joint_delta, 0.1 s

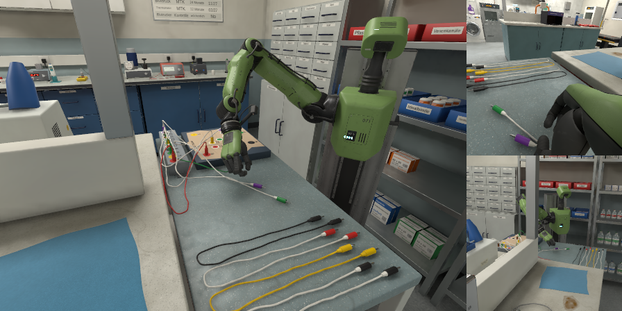R joints -23 132 110 21 148, 509 -250 41, -7 46 -88, 98 18 1, 6, tips 18 32 106, 18 62 108, 6 43 74, -10 40 66. Torso joints 465. Base. Camera 1058 35 411, -76 -47 -45, -52 85 1

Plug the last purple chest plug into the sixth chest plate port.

R489500509479506501i500500500m500500500r500500500 B500500500
